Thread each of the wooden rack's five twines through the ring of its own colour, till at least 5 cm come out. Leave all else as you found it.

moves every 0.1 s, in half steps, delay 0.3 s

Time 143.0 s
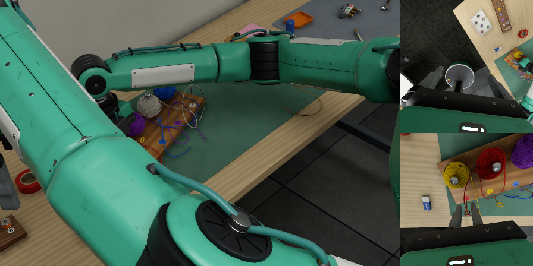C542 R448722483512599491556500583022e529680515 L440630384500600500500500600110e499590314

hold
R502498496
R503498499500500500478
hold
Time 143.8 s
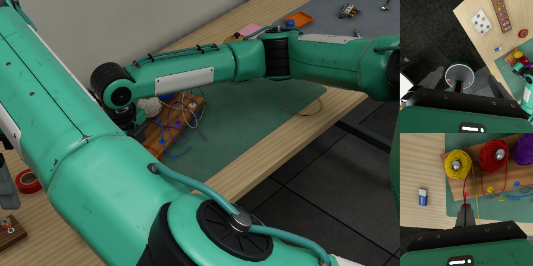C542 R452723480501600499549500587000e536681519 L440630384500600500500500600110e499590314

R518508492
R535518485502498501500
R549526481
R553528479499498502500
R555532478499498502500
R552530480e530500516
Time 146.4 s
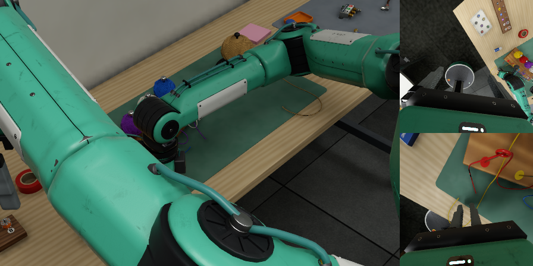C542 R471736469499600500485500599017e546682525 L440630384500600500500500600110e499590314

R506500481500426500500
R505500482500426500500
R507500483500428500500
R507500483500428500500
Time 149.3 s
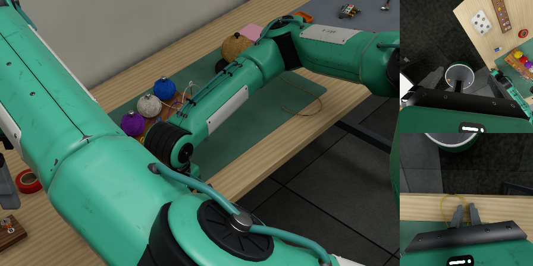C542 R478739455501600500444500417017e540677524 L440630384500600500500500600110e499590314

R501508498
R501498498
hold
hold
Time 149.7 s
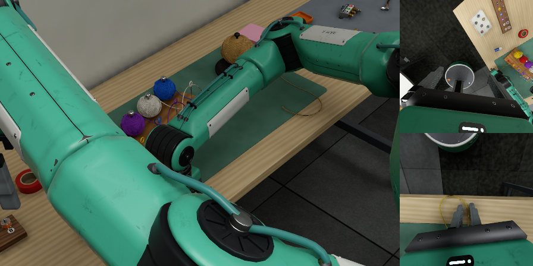C542 R478741455501600500444500417017e540678524 L440630384500600500500500600110e499590314

hold
hold
hold
R502498496500500500491
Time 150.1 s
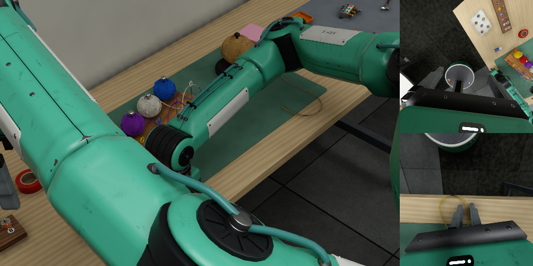C542 R478741455501600500444500417017e540678524 L440630384500600500500500600110e499590314

hold
hold
hold
hold
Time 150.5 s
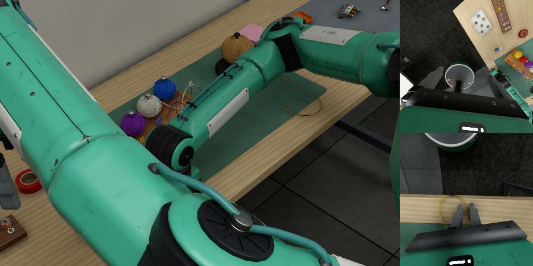C542 R478741455501600500444500417012e540678523 L440630384500600500500500600110e499590314

hold
hold
hold
R503498499500500500497
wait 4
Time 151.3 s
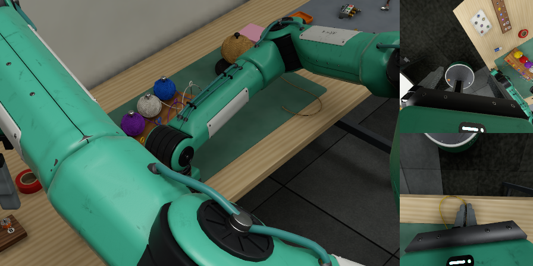C542 R478741455501600500444500417001e540678523 L440630384500600500500500600110e499590314

hold
R495482504500532500500
R491466509502566501500
R488460509502578501500
R488460509500578500500
R488462514500578500500
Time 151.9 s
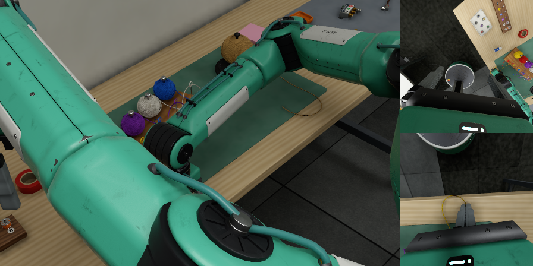C542 R477739456501600500431500427001e540678524 L440630384500600500500500600110e499590314

R486466517500580500500
R485472524503580499500
R483478527503578499500
R482480529500578500500
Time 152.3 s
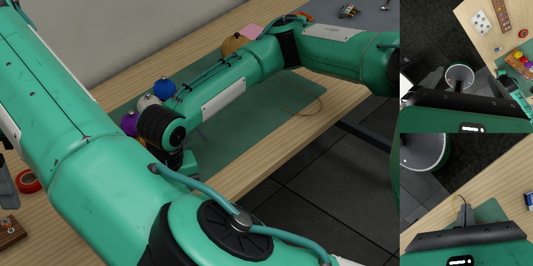C542 R474731459500600499403500477001e541677524 L440630384500600500500500600110e499590314

R484480530500578500500
R484480533502578501500
R483480534503578499500e500490504
R483478534500578500500
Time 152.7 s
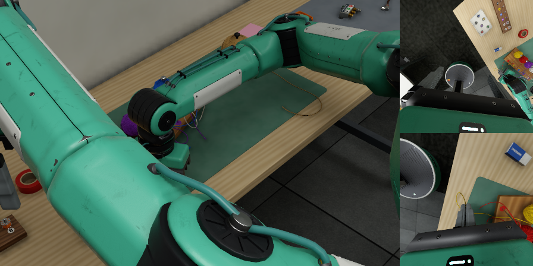C542 R470726465500600499406500535001e542677525 L440630384500600500500500600110e499590314

R484478533500580500500
R487480532500578500500
R486480533502578501500
R486480533503578499500
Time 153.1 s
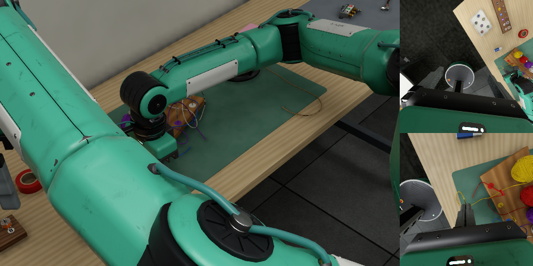C542 R466722473500600499442500581001e543675526 L440630384500600500500500600110e499590314

R487480536501578498500
R485480535500576500500
R481482535502570501500
R460488535502544501500
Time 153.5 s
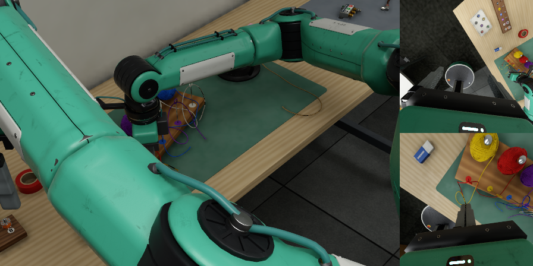C542 R463718481500600500497500600001e543674527 L440630384500600500500500600110e499590314

R438496539
R418502542
R409502546502500501500
R406502547
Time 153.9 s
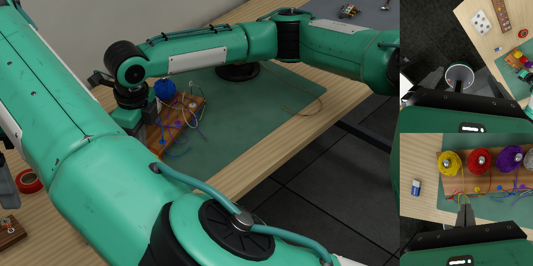C542 R456715489500600500537500593001e542674526 L440630384500600500500500600110e499590314

R405500548
R409500546
R417500543e426472443
R433500534
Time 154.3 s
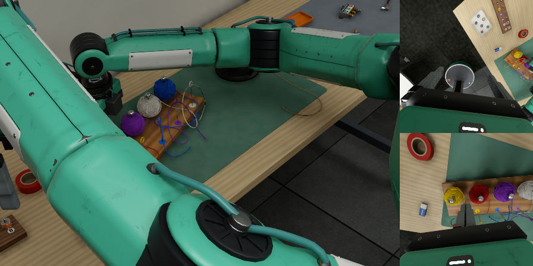C542 R434717501501600499538500593001e526674515 L440630384500600500500500600110e499590314

R452496526502498501500
R481496510500492496500
R511496492500486488500
R547496473496476477500
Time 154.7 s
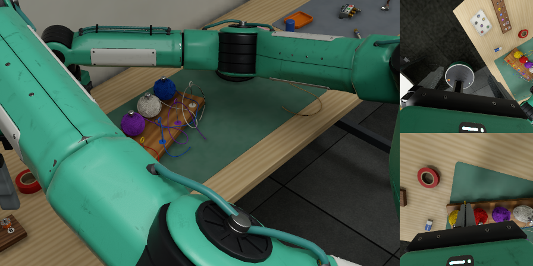C542 R419717509501600499537500593001e513669505 L440630384500600500500500600110e499590313

R571496462493468467500
R582496458493464462500
R579496459494466465500e499500502
R563504473496476475500e504492509
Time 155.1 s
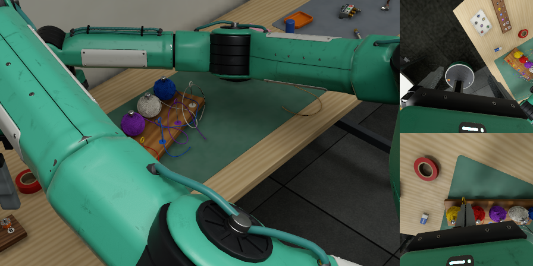C542 R427717505517599498522499598001e511668504 L440630384500600500500500600110e499590313

R544510490497488485500e504492509
R524508497e501496503
R510502499
R504498497498500499500
